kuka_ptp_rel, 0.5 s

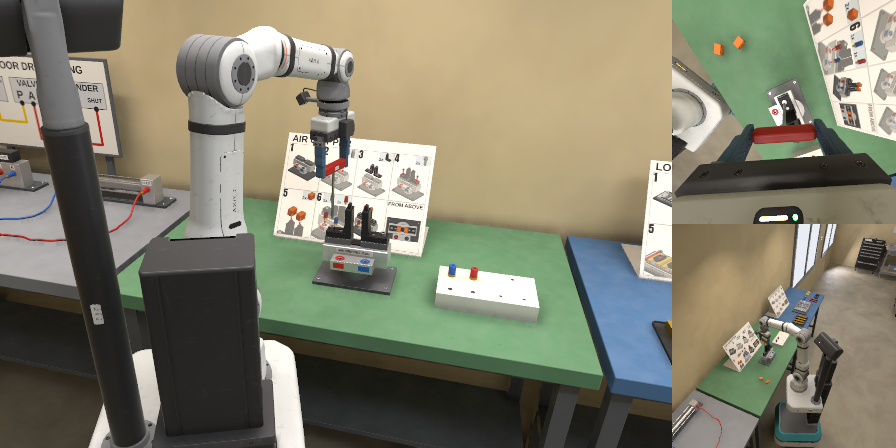R joints 36 0 102 0 78 -85, 388 -242 282, -1 0 -100, 75 -66 0, 84. Torso joints 455. Base. Camera -727 -76 678, 89 -14 -43, -15 -99 2

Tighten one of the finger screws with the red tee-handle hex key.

PTP_REL {A1 -0.14, A2 0.15, A3 1.01, A4 -0.14, A5 -1.07, A6 -0.58}
GRIP(74.2)
